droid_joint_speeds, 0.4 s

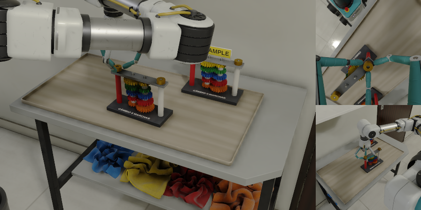R joints 82 48 -81 127 82 -94 62, 493 -142 126, 0 0 -100, 96 28 0, 32, tips 0 -23 167, 19 11 167, -19 11 168. Torso joints 289. Base. Camera -379 -822 739, 71 43 -55, 52 -85 0

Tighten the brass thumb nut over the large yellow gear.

[0.08, 0.01, -0.08, 0.00, 0.03, 0.05, -2.05, 0.81, 0.000, 0.000, 0.000, 0.000, 0.000, 0.000, 0.000, 0.000, 0.000, -0.002, 0.000, 0.000, 0.000]
